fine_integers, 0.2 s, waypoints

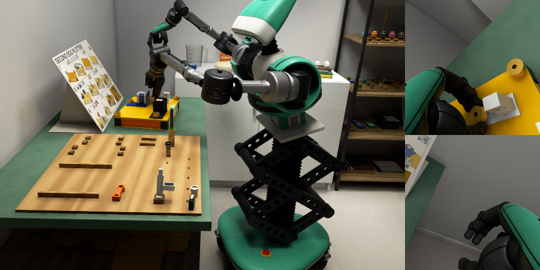R 481 -418 1054, 0 0 -100, 92 -39 0, 26, tips 15 26 124, 24 68 125, 7 67 125, -10 40 66, -22 39 59. L 526 -129 916, 17 -1 -98, 12 99 1, 21, tips 16 -27 124, 23 -64 125, 6 -63 124, -10 -42 57, -22 -40 52. Base. Camera 690 1401 1378, -22 -90 -38, -97 22 3
48128,-41799,105359,-26173,-17360,-21,2641,1486,2600,12448,2352,6757,12504,671,6725,12521,-973,4024,6581,-2170,3889,5924,52633,-12900,91571,1801,29626,-38,2136,1589,-2713,12437,2318,-6400,12461,620,-6298,12395,-952,-4179,5743,-2189,-4029,5243,0,0,0

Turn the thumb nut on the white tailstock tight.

48135,-41881,105302,-26173,-17354,-21,2640,1504,2558,12447,2354,6761,12502,674,6729,12523,-974,4027,6594,-2154,3889,5927,52567,-13045,91595,-4692,29291,425,2092,1647,-2796,12417,2310,-6403,12454,626,-6386,12397,-954,-4083,6196,-2128,-3971,5592,-2,4,2
